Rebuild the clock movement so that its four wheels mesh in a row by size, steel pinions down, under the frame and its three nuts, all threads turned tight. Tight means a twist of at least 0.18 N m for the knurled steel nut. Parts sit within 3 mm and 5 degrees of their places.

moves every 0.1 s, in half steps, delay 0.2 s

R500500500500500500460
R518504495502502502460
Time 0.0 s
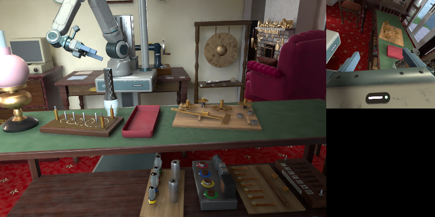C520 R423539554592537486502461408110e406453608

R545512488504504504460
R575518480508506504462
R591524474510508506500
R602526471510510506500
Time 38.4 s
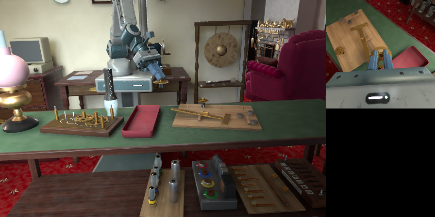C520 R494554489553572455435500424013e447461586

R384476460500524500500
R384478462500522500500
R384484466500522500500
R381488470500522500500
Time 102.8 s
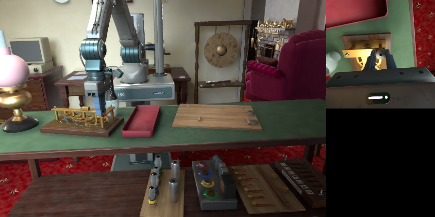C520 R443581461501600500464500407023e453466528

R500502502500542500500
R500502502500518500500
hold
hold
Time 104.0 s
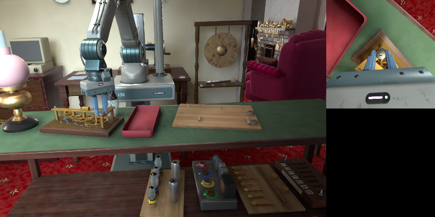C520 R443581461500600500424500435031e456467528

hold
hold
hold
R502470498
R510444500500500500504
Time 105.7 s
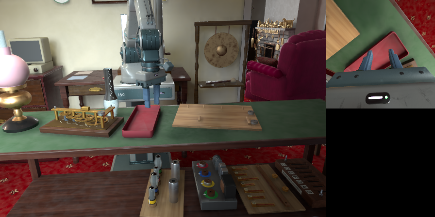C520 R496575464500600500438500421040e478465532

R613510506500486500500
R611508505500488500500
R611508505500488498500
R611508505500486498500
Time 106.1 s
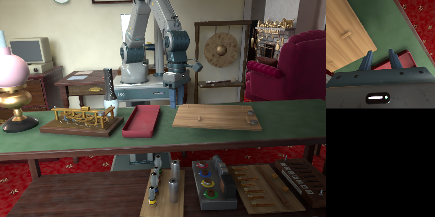C520 R519577465499600500446500416040e489469531

R611510505500486500500
R612508508498486500500
R612508508498488500500e550540491
R611510505500488500500
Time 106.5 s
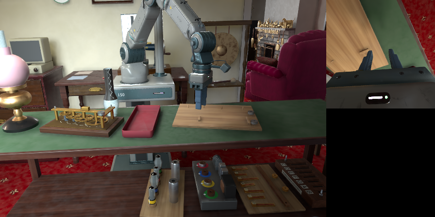C520 R542578466500600500454500411040e500476530

R609514505500486500500
R611518505500486498500
R610520507500486498500
R609522505500488500500
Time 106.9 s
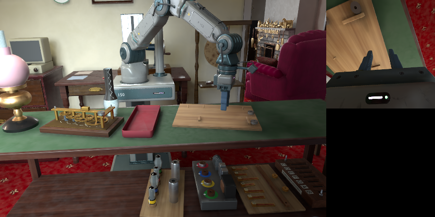C520 R565581468500600500463500407040e511487528

R601522506498488500500
R586520505498490500500
R556512504
R530508501500496498500
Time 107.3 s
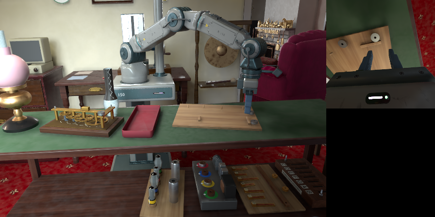C520 R585585469499600500471500404040e523504527

hold
hold
R500498500
hold
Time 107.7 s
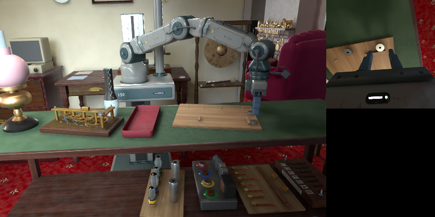C520 R589586469500600500473500404040e525508527

R500502500
R500520500
R502540502
R502544502
R500534502
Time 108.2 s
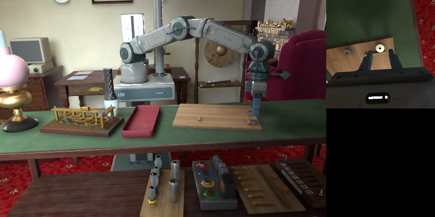C520 R589590469500600500473500404040e526510526

R500524500
R500520500
R500514500
hold
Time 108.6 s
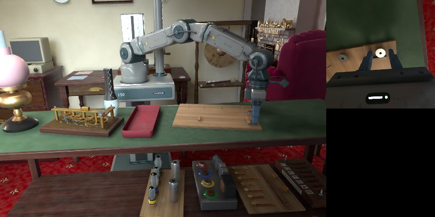C520 R589596469500600500473500404040e526513526

hold
R500498500500500500460
hold
hold
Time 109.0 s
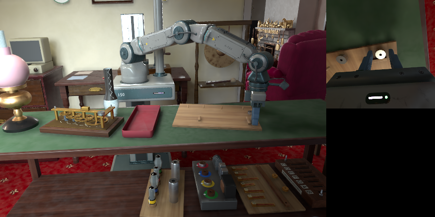C520 R589596469500600500473500404026e526513526

hold
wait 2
R500468500
R500438500
R498412500
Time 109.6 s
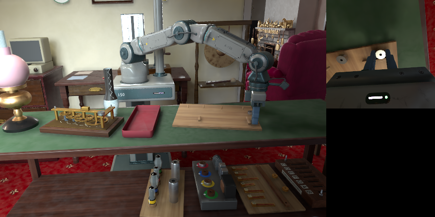C520 R589595469500600500473500404024e526512526

R496410501
R486408502
R469414503500498500500
R438430505500486500500
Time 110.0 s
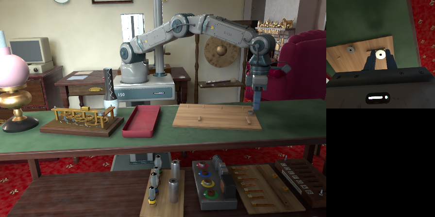C520 R588577470500600500473500404024e524504528

R411452507500474500500e431400510
R393474509502466500500e421404508
R386490510502464500500e421416510
R386498512502464502500e423428513
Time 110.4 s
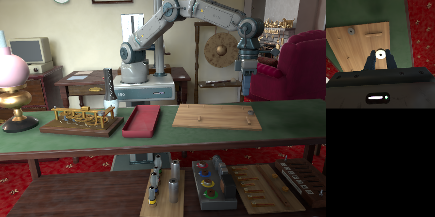C520 R572566471501600500487500401024e512485530

R384498512500466502500
R384496510500466500500
R384498510502464500500
R384498512502464500500
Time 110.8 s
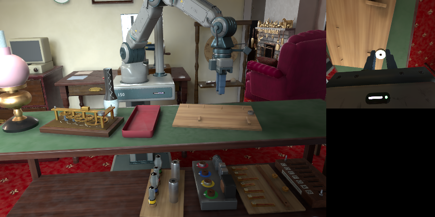C520 R549566473500600500512500401024e496471533

R384498510502464500500
R386496510500464500500
R384498510500464500500
R384498512500464500500
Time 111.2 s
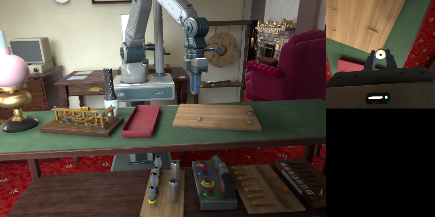C520 R526566475500600500537500407024e482463537

R384498512502466500500
R386498510502466500500
R386500510502464500500
R386498510500464500500
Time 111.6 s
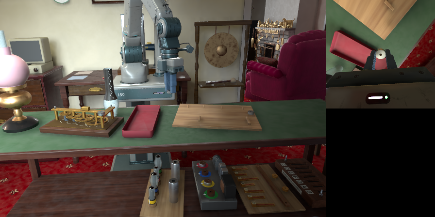C520 R502566477501600500559500419024e470457542

R384500512500464502500
R384502512500464502500
R384504510500464500500
R386508510500464500500
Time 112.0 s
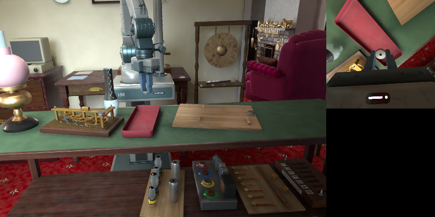C520 R479566480500600500577500436024e461454547

R388510511500464500500e452498510
R397512510500468500500
R409512508502472500500
R440508506500480500500
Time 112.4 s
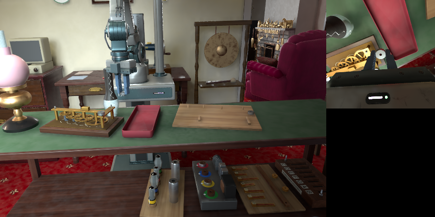C520 R456568482500600500590499457024e451453549

R467504502500490502500
R487500502500496502500
hold
hold
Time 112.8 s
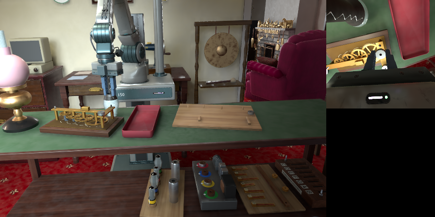C520 R448569483500600500594500466024e448454549

R502512502
R503524505
R503530507
R501526506
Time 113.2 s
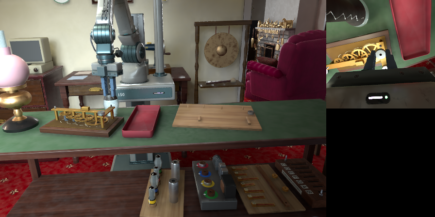C520 R448571483500600500594500466024e448454548

R501522504
R500518500
R499514496
R499512496
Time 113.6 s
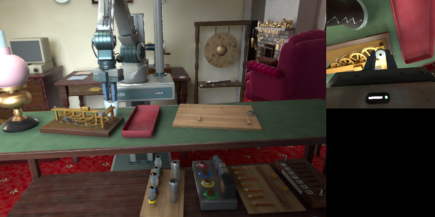C520 R448576484500600500594500466024e448455546

R499510496
R499510496
R500514498
R500516498
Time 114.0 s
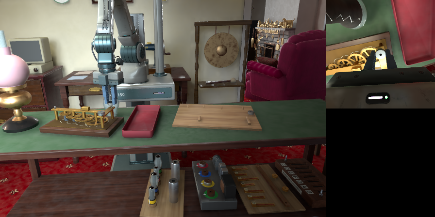C520 R448578483500600500594500466024e447457544

R500512500
hold
hold
R500510498500540500500
R500510498500582500500
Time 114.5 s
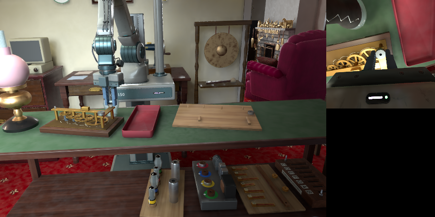C520 R448579483500600500594500466024e447457543

R500510498500604500500
R500510498500604500500
R500508498500604500500
R500508498500606502500
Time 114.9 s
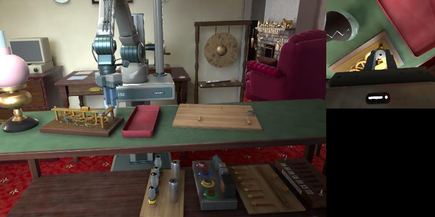C520 R448579483500600500564500423024e452457542

R500508498500606502500
R500508498500606502500e520504491
R500508498500606500500e517504493
R500508498500606500500
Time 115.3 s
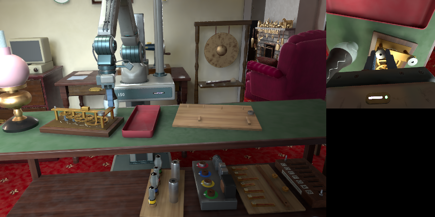C520 R448580483500600500496500400024e457457542

R500508498500604502500
R498508498500604502500
R498508498498606502500
R498508498498606502500
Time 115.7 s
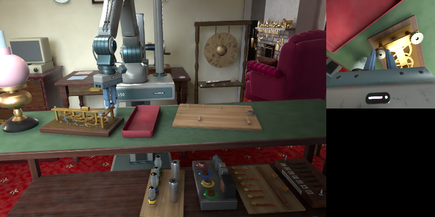C520 R448580483500600501431500428024e462457541

R498508498500606502500
R498508500500600500500
R500508500500566502500
hold
